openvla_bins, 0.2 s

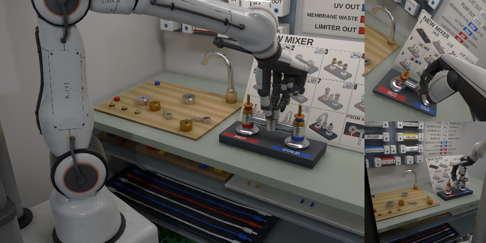R 247 -39 1123, 7 88 48, 63 -41 66, 30, tips 20 41 177, 34 92 178, 9 92 178, -14 58 84, -30 58 76. Base. Camera 587, -4 -90 -43

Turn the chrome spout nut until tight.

127 128 128 129 158 144 28 128 128 128 128 128 128 128 128 128 129 128 127 128 128 127 128 128 128
